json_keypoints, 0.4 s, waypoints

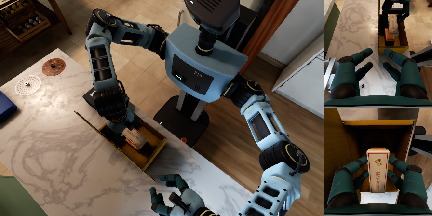R 474 -52 1023, 0 0 -100, -100 -1 0, 39, tips 19 -27 131, 19 28 131, -19 28 131, -19 -28 131. L 547 179 1104, 0 -73 -68, -100 0 0, 23, tips 19 20 131, 19 -19 131, -19 -20 131, -19 20 131. Base. Camera 553 165 1616, -35 -25 -90, -62 78 3
{"right": {"points": [474.2, -51.2, 1143.0, 503.8, -51.5, 1023.0, 444.4, -51.9, 1023.0], "thumb": [18.6, -27.5, 130.7], "index": [18.6, 28.1, 131.0], "middle": [-18.6, 27.5, 131.0], "ring": [-18.6, -28.1, 131.0]}, "left": {"points": [546.4, 267.1, 1185.3, 525.0, 179.1, 1103.6, 568.4, 179.3, 1103.6], "thumb": [18.6, 20.1, 131.4], "index": [18.6, -19.5, 131.2], "middle": [-18.6, -20.1, 131.0], "ring": [-18.6, 19.7, 131.1]}, "base": [0.0, 0.0, 0.000]}

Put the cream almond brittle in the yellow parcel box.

{"right": {"points": [473.7, -51.8, 1099.5, 496.0, -52.0, 979.5, 451.3, -52.3, 979.5], "thumb": [18.6, -15.0, 127.9], "index": [18.6, 7.5, 125.4], "middle": [-18.6, 7.6, 125.1], "ring": [-18.6, -7.4, 125.4]}, "left": {"points": [546.3, 267.1, 1185.3, 525.0, 179.1, 1103.6, 568.3, 179.3, 1103.6], "thumb": [18.6, 19.6, 130.6], "index": [18.6, -19.8, 131.3], "middle": [-18.6, -20.4, 131.1], "ring": [-18.6, 20.0, 131.2]}, "base": [-0.1, 0.1, 0.000]}
